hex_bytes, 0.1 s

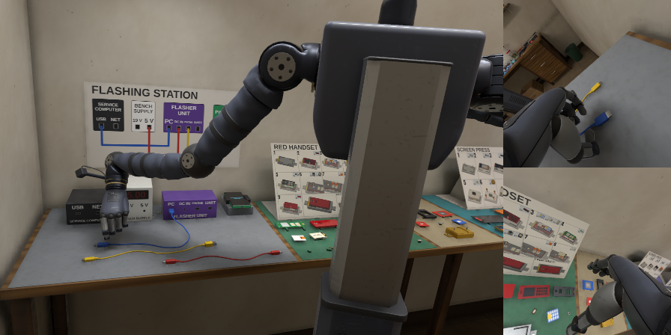R 500 225 1204, 0 100 0, 18 0 98, 96, tips 15 -12 123, 21 106 124, 4 106 125, -13 107 122, -28 104 102. L -378 511 952, 0 100 0, -24 0 97, 16, tips 17 -25 106, 17 -68 108, 6 -44 74, -10 -40 66, -21 -40 60. Base. Camera 1341, 2 27 96, 100 -8 0

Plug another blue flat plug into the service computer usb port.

8008008008008008000008008008008008008008008008008008008008008008008277EB81E8038067B3D4A800800800800800800800800800800800800800800800800800800
